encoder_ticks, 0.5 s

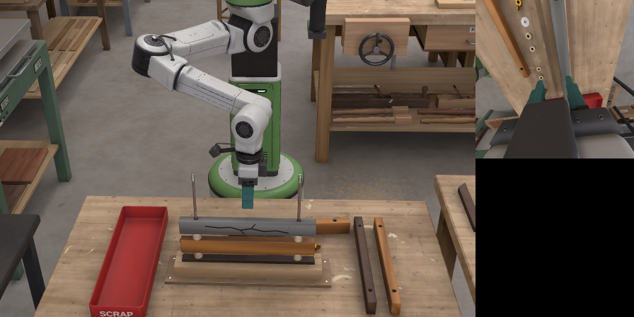R joints 47 97 -104 119 89 -76 -19, 806 11 975, 0 -3 -100, 100 0 0, 43. Torso joints 451. Base. Camera 2206 86 1967, -85 -6 -53, -6 100 -2
2587,3155,860,3405,3059,1187,1831,43,451,0,0,2048

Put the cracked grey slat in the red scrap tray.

2563,3078,798,3314,2994,1239,1785,43,446,0,0,2048
